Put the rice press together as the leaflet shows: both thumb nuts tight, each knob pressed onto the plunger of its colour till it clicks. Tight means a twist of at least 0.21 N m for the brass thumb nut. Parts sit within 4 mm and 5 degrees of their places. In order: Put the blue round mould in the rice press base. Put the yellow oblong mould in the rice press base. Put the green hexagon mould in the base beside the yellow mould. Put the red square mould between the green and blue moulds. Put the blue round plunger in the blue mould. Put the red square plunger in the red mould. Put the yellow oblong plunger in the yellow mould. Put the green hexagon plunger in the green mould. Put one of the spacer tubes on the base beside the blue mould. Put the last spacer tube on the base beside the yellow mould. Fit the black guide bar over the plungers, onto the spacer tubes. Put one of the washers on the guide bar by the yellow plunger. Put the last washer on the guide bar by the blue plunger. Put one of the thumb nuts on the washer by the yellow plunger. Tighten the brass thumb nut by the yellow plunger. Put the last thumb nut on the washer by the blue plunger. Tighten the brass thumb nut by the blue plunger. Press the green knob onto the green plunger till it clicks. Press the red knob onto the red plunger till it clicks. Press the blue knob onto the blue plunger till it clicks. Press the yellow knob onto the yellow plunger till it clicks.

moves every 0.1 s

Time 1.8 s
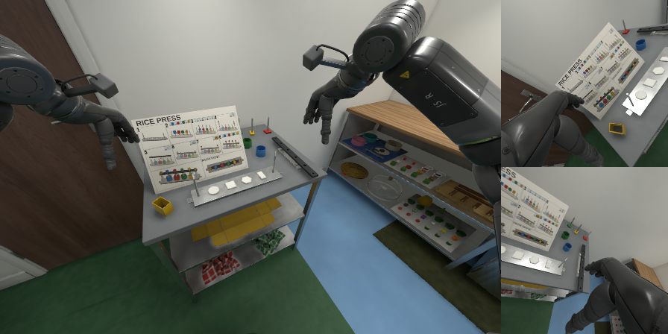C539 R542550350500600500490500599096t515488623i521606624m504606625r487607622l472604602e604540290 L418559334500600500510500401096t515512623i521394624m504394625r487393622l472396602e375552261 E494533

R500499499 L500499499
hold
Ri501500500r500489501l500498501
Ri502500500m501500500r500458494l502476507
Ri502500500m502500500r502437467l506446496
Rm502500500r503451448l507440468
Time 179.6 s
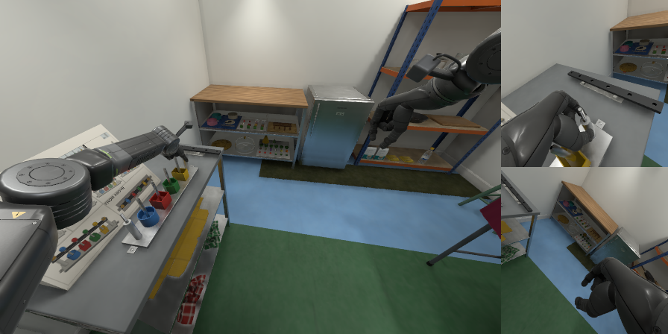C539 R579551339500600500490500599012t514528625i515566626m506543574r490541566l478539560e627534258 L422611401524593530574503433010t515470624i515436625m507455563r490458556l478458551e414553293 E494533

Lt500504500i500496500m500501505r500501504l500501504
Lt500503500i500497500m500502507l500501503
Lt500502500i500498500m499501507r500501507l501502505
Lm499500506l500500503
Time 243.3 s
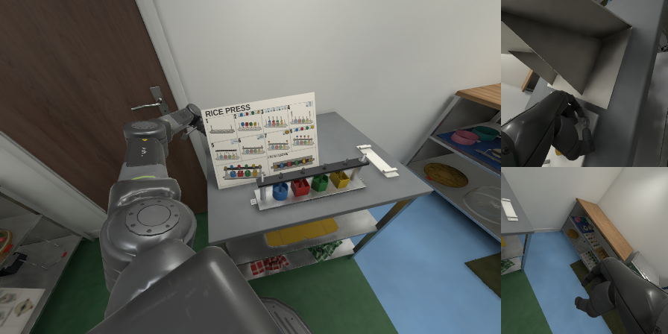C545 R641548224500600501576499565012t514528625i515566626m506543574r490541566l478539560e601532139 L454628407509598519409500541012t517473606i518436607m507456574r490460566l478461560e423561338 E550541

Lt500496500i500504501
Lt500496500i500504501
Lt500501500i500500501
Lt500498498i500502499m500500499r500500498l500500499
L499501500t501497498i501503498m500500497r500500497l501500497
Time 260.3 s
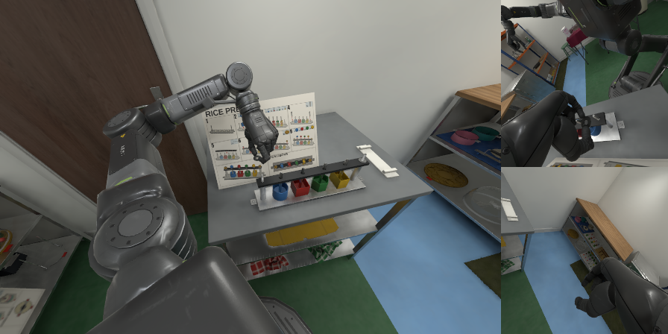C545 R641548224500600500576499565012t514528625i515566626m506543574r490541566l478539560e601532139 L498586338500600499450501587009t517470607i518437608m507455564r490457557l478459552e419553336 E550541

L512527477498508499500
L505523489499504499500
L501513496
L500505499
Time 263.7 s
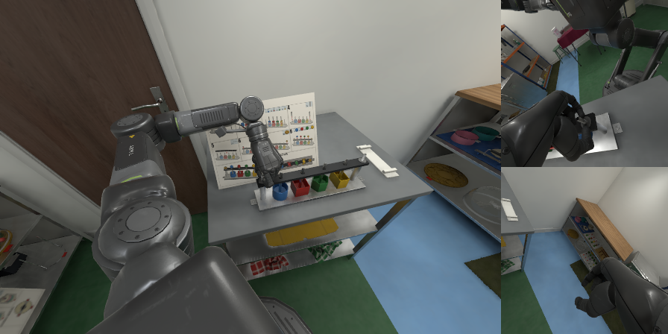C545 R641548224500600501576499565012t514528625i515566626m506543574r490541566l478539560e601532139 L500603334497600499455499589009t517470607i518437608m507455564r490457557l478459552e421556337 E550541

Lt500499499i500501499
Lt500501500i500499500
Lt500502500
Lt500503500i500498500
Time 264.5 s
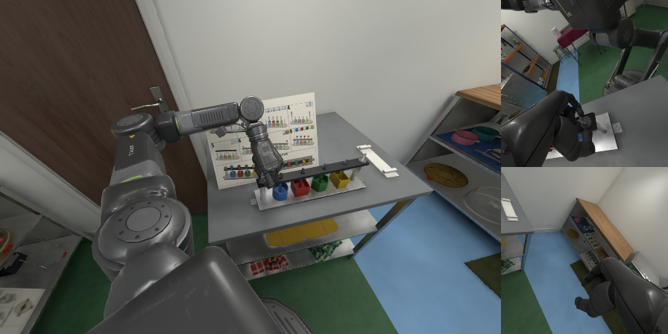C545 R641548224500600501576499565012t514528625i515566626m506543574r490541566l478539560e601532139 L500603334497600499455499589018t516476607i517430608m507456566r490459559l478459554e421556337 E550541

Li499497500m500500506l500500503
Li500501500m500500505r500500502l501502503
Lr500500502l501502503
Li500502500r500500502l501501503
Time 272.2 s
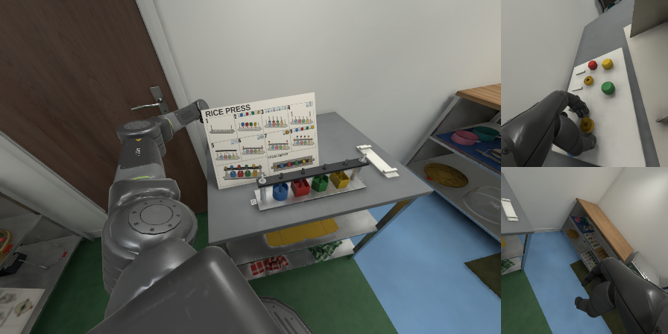C545 R641548224500600500576499565012t514528625i515566626m506543574r490541566l478539560e601532139 L459623424500600500425500433043t515482624i524425625m506424625r490460566l478461560e421560337 E550541

Lt500492500i500508500m500508500
Lt500488500i500512500m500511500
Lt500498500i500502500m500502500
Lt501491498i499504499m500503499r500500498l501500499
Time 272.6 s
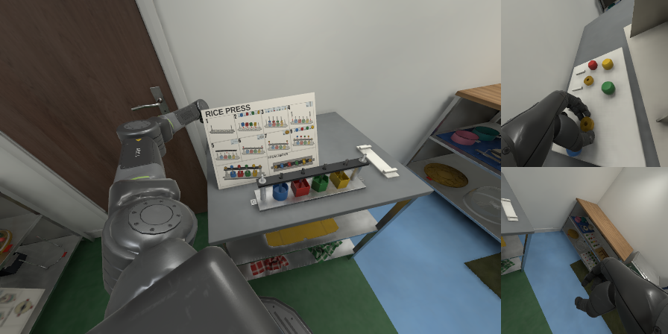C545 R641548224500600500576499565012t514528625i515566626m506543574r490541566l478539560e601532139 L459623424500600500425500433027t515474624i524433625m506432625r490460566l478461560e421560337 E550541

Lt502477492i498511496m500510496r500500497l501500497
Lt504464485i498519494m499517493r500500497
Lt504466485i498520493m499517493r500500497l501500497
L501497499t503470487i498519494m500515494r500500497
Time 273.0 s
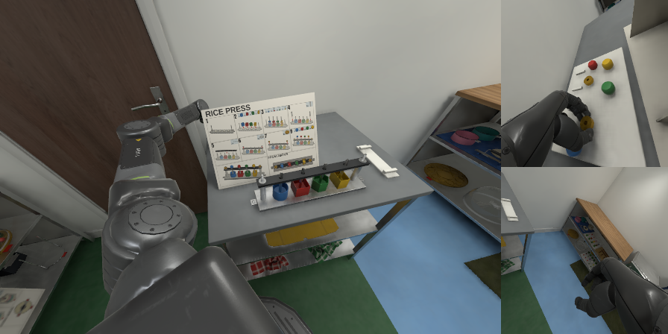C545 R641548224500600500576499565012t514528625i515566626m506543574r490541566l478539560e601532139 L459623424500600500425500433020t515469623i524434625m505435624r490460562l479461556e421560337 E550541

L501491499t502477492i498514496m501510496r500500497l500500498
L500485499r500500497l500500498
L500481499t502478492l500500498
L501481499t502479493i498513496m499509497r500499497l500499498
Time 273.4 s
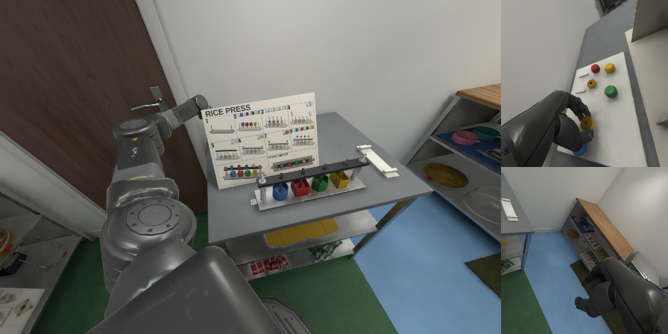C545 R641548224500600500576499565012t514528625i515566626m506543574r490541566l478539560e601532139 L459617424500600500425500433021t515470624i524434625m507434624r490460559l479461554e420558336 E550541

L500487499i498512496l500499498
Lt502480493l500499498
L500498500r500499499
Lm500508497l500499499
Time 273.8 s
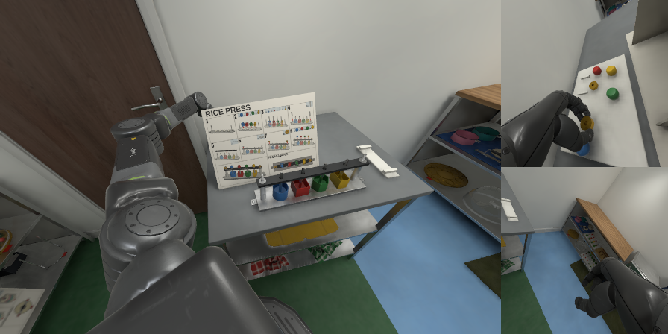C545 R641548224500600500576499565012t514528625i515566626m506543574r490541566l478539560e601532139 L459615424500600500425500433021t515470624i524434625m506434624r490459557l478459552e420558336 E550541

hold
L502491499499500498500t503479492m500509496r499499499l500499499
L503478500496500495500
L507467500494498494500
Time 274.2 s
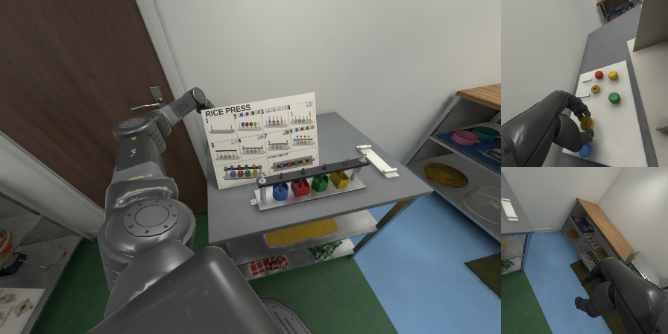C545 R641548224500600500576499565012t514528625i515566626m506543574r490541566l478539560e601532139 L460610424505600496426501433021t515470623i524434625m506435624r490458556l478458551e421558337 E550541

L512460499494496494500t503477492i498513496m500510496r500499499
L518457496496493496500t503476492i498514496
L523457493498490498500
L527458491500488500500
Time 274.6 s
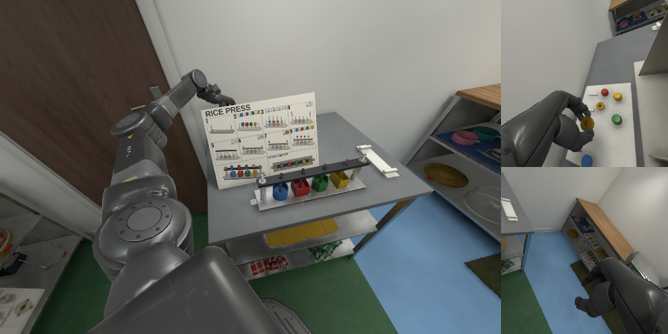C545 R641548224500600500576499565012t514528625i515566626m506543574r490541566l478539560e601532139 L468593423510599492434501425021t516470624i524434625m506435624r490457556l478458551e422555337 E550541

L530459490501487501500t503474490i497515495m499511496
L533460488502486503500t503471488i497516494m499512495
L536459487502485503500t504469487i497518494m500513495
L538458486502484503500t504470488i498517494
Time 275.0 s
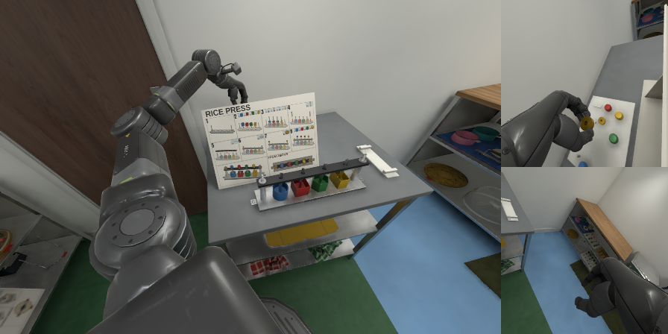C545 R641548224500600500576499565012t514528625i515566626m506543574r490541566l478539560e601532139 L482577418508600497451501413021t515470624i524434625m506435624r490457556l478458551e423553338 E550541

L538459485501483503500e522491511
L539460483501483503500t503471488
L539461482501483503500
L541463480501484503500t503473489i497516494m499512495
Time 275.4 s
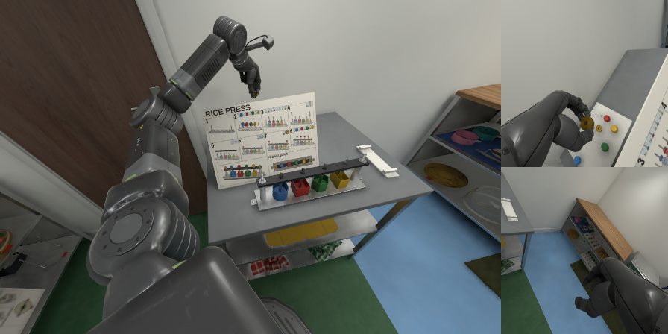C545 R641548224500600500576499565012t514528625i515566626m506543574r490541566l478539560e601532139 L498561412504600500474501404021t515470624i524435625m507435624r490457556l478458551e434549343 E550541

L541466479501484503500
L543470476501484503500t504474490i497515495
L543476473501483504500
L544484469500484504500t504473489
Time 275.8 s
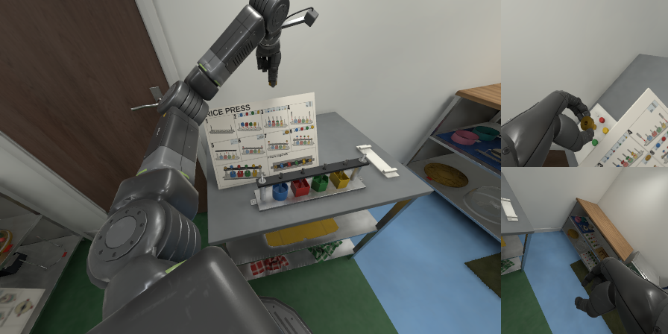C545 R641548224500600500576499565012t514528625i515566626m506543574r490541566l478539560e601532139 L515549402499600502497502400021t516470624i524434625m506435624r490457556l478458551e452543347 E550541

L545494467500485504500t503473489e544486500
L543504466500486503500
L541511466499486502500e537490496
L540517466499486501500e534488494
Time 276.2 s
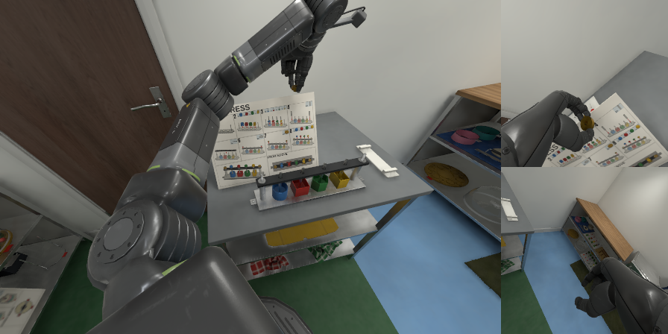C545 R641548224500600500576500565012t514528625i515566626m506543574r490541566l478539560e601532139 L531551390495600501515502401021t516470624i524434625m506435624r490457556l478458551e469539346 E550541

L539521468499485500500e533485492
L538524469499485500500e535485490
L538524470499485499500e538487488
L539523470500485499500e541491485
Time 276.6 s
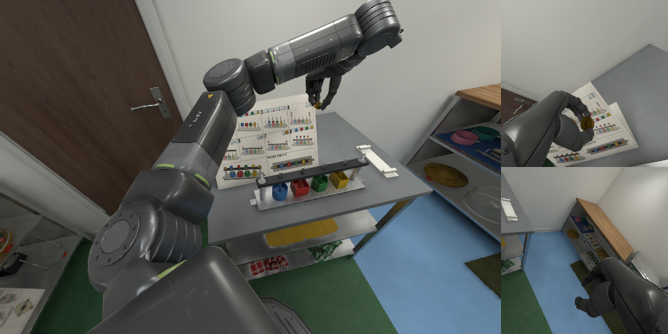C545 R641549224500600500576499565012t514528625i515566626m506543574r490541566l478539560e601532139 L550563375495600499539501408021t516470624i524434625m506435624r490457556l478458551e484533343 E550541

Re500501500 L539525471500485498500e544495482
L539525471500486498500e544495479
Re500499500 L538525471500487498500e545494474
L538525471501488499500e546495469
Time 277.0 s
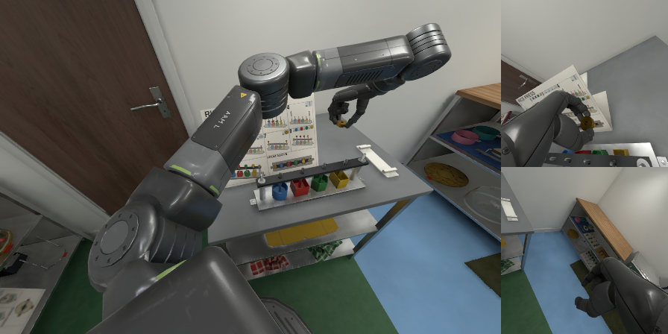C545 R640549224500600500576499565012t514528625i515566626m506543574r490541566l478539560e601532139 L567574363497600499557500418021t516470624i524434625m506435624r490457556l478458551e502531334 E550541

L538524472501489499500e548501465
L537522473501491499500e547510463
L535521474501494500500
L526519480502497500500
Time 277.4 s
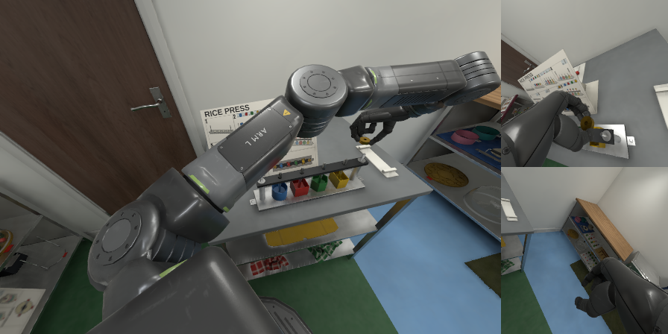C544 R640549224500600501576499565012t514528625i515566626m506543574r490541566l478539560e600532139 L583583352497600500566502425021t516470624i524434625m506435624r490457556l478458551e521534319 E550541

L513521489t502473490i498516495
L504515497t501476491i498515495m500510496
Lt500482494i498512496m500507497
hold
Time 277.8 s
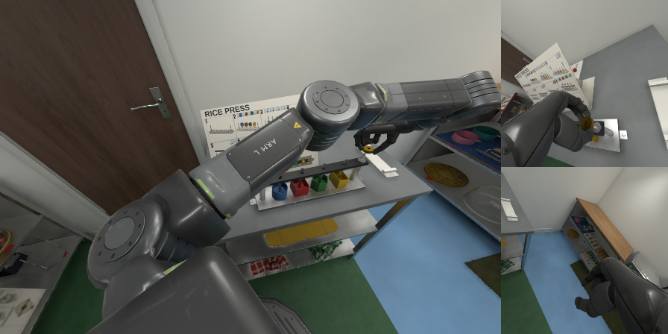C545 R640548224500600500576500565012t514528625i515566626m506543574r490541566l478539560e600532139 L585589351498600501566502425021t515470624i523434625m506434624r490457556l478458551e526539315 E550541

hold
Lt502481494m500508497
Lt503480493
L498499500t503478493m500509497
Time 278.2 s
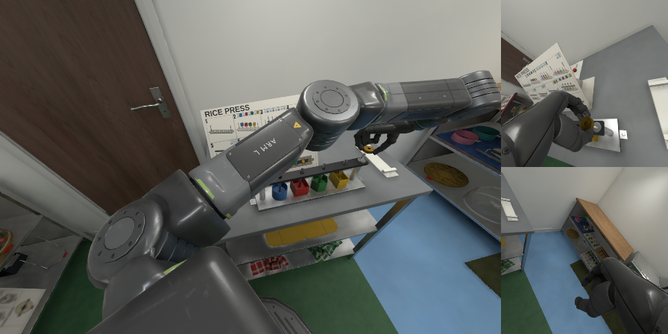C544 R640549224500600501576499565012t514528625i515566626m506543574r490541566l478539560e600532139 L585589351498600501566502425021t514471624i523435625m506434624r490457556l478458551e526539315 E550541

L497501501500499499500t503477492i499513496
L496503501m499510497
L495505501500500498500t503477492m499510496
L496506501500500499500
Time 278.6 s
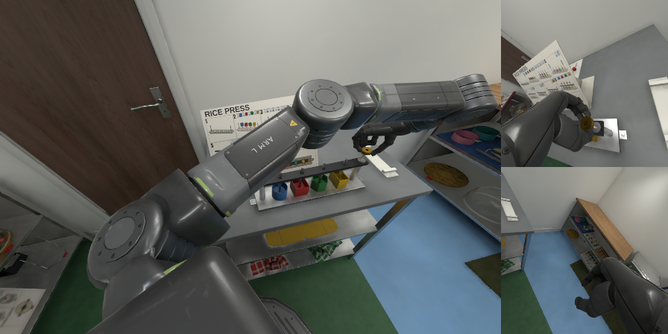C545 R640549224500600501576500565012t514528625i515566626m506543574r490541566l478539560e600532139 L584591351499600501567501426021t515470624i524435625m506435624r490457556l478458551e524539317 E550541

L498505501
L499502500
hold
Lt503478493m500509497
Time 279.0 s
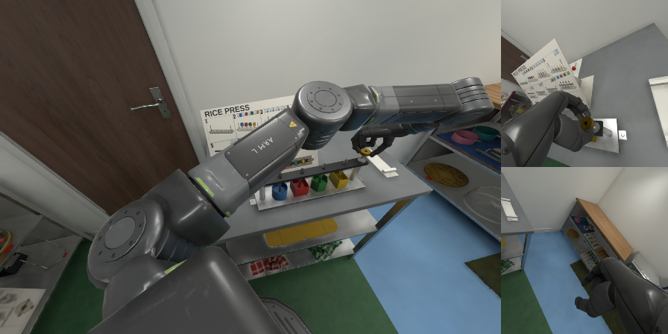C545 R640549224500600501576500565012t514528625i515566626m506543574r490541566l478539560e600532139 L584592351499600501567502426021t515471624i524435625m506435624r490457556l478458551e524540317 E550541

hold
hold
Lt503479493
L498499500i497512497m500508497
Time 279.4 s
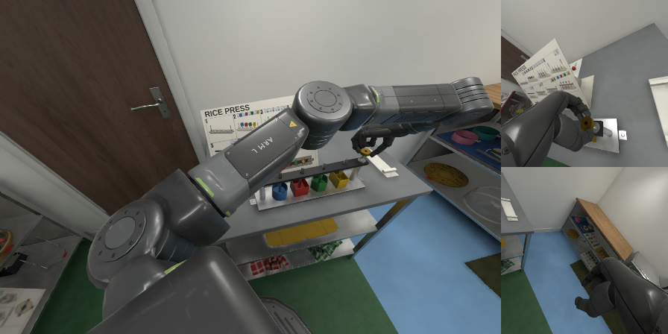C545 R640549224500600501576499565012t514528625i515566626m506543574r490541566l478539560e600532139 L584592351499600501567502426021t515471624i524435625m506435625r490457556l478458551e524540317 E550541

L497499500t503480494
L497499501
L497499501
Lt501481493i499511496m500507497
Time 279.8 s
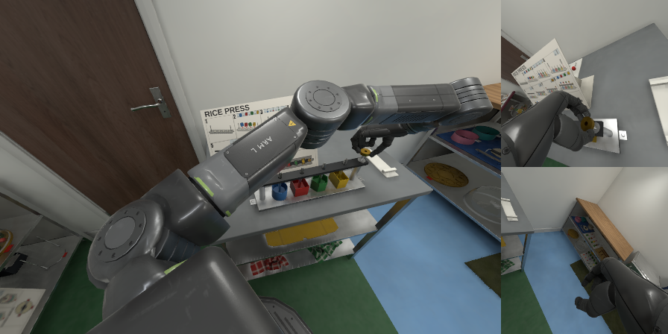C544 R640549224500600501576500565012t514528625i515566626m506543574r490541566l478539560e600532139 L584592351499600501567502426021t516471624i523435625m506435624r490457556l478458551e524539318 E550541

Lt501480493
Lt502476491i499513495m500508496
L498504500499500499500t502476492i498512496m500508497
L498509501t503471489i498515495m500511496
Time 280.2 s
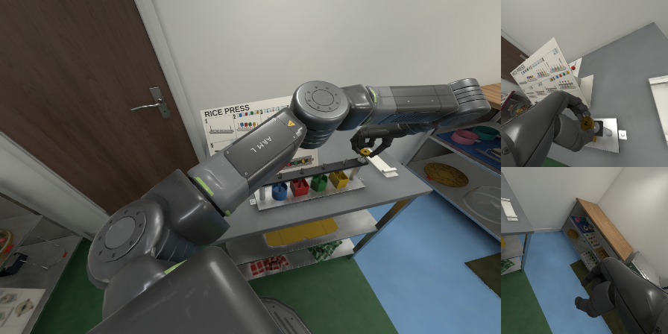C544 R640549224500600501576499565012t514528625i515566626m506543574r490541566l478539560e600532139 L584593351500600500567500426021t516471624i524435625m506435624r490457556l478458551e523540318 E550541

L498511501499500499500
L498509500t502475491i498513496m499508497
L498505500t502473489i497514495m499509496
Lt503471488i497515495m499510495
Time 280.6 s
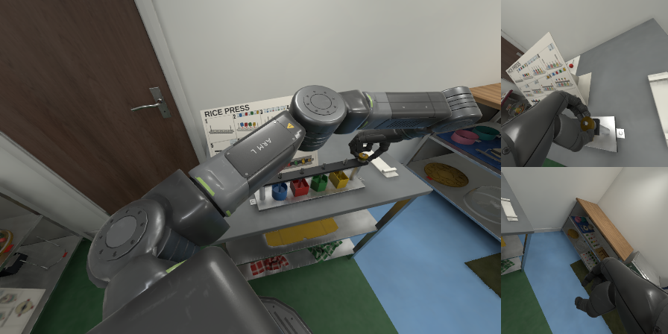C544 R640549224500600501576499565012t514528625i515566626m506543574r490541566l478539560e600532139 L584597351500600500567500426021t516471624i523435625m506436624r490457556l478458551e523542319 E550541

Lt503470488
Lm500510496
hold
L498499501500508500500
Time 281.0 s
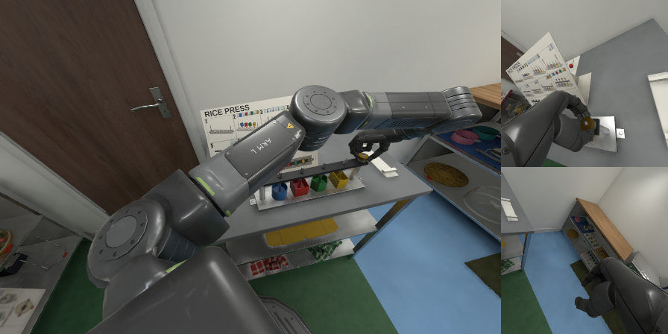C544 R640549224500600501576500565012t514528625i515566626m506543574r490541566l478539560e600532139 L584597351500600500566500425021t516471624i523435625m506436624r490457556l478458551e523542319 E550541

L498499501500524500500e481487518
L497499501500537500500
L497499501500545500500
L498499501500549500500e460486528
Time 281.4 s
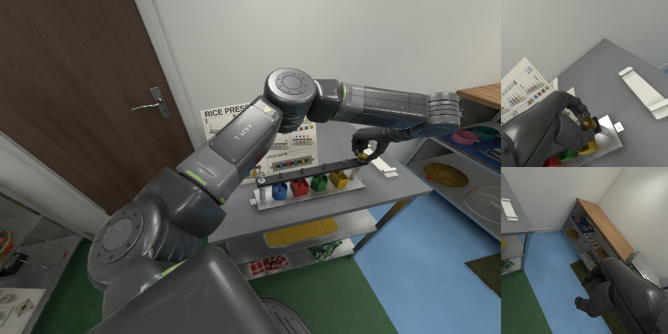C544 R640548224500600501576499565012t514528625i515566626m506543574r490541566l478539560e600532139 L584597351500600500518500402021t516471624i523435625m506436624r490457556l478458551e512536329 E550541

L498499501499551500500t501471488
L498499501500552500500
L498499501500551500500e460501522
L498499501500551499500
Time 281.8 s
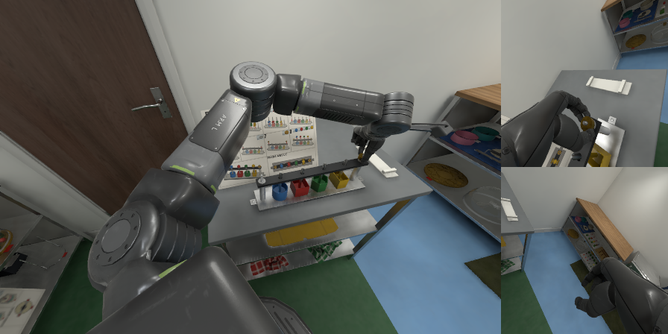C544 R640549224500600501576500565012t514528625i515566626m506543574r490541566l478539560e601532139 L584597351499600500448499415020t516471624i523435625m506436624r490457556l478458551e495534339 E550541

L498499501500550499500
L499499500500548499500t500472489i499515495
L499499500500545499500e482511508
L499499500500541499500
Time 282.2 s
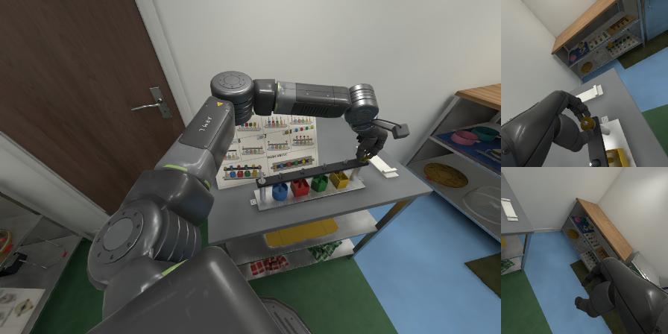C544 R641549224500600501576499565012t514528625i515566626m506543574r490541566l478539560e601532139 L585597351499600500406499465020t515470624i524435625m506435624r490457556l478458551e484539344 E550541

L499499500500540499500
L499498501500540499500e503527503
L500498501500541499500t502474490m500510496e512536500
L500498500500544500500e525537494
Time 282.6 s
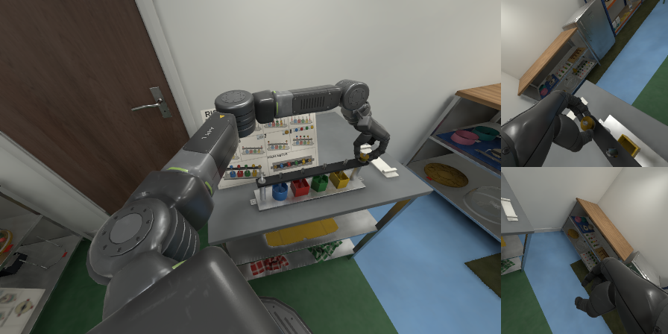C545 R641549224500600501576500565012t514528625i515566626m506543574r490541566l478539560e601532139 L584597351500600500401500514020t515471624i524435625m506435624r490457556l478458551e484549345 E550541

L499499500499547500500t502476491i498513496m500509497
L499499500499536499500t500489497i499506499m500504499
L499499499500519499500t500501500i499500500m499500500
L499499499501507500500i500499500m500499500
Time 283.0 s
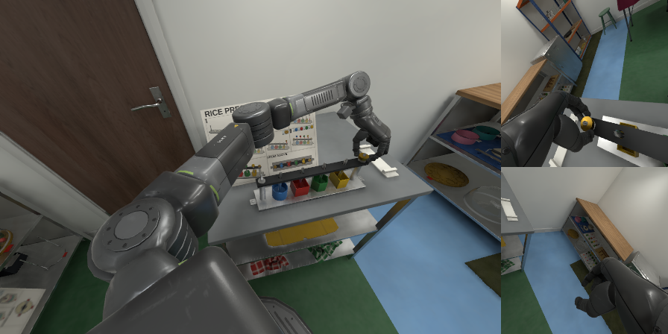C545 R640548224500600501576499565012t514528625i515566626m506543574r490541566l478539560e600532139 L584596351501600500420501560024t515473624i524434625m506434625r490457556l478458551e495556341 E550541

L499499499501503501500t499501500i500498500m500498500
L499499500500502501500t499501500i500498500m500498500
Lt499503500i500496500m500496500
L499498500500487500500t500505500m500495500r500501504l501502504
